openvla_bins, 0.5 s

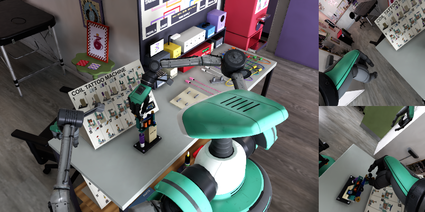R -80 38 1257, -1 79 62, -65 46 -60, 9, tips 7 30 124, 23 63 125, 7 45 72, -10 41 65, -21 40 57. L -306 124 1015, 0 77 64, 61 51 -61, 10, tips 15 -29 124, 15 -64 126, 7 -44 74, -10 -40 66, -21 -39 59. Base. Camera 1950, 0 -76 -65

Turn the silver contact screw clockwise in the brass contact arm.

128 128 128 128 128 128 0 134 137 127 124 118 126 128 128 128 128 128 128 128 128 128 128 128 128 128 128 128 24 128 128 128 128 128 128 128 128 128 128 128 128 128 128 128 128 128 128
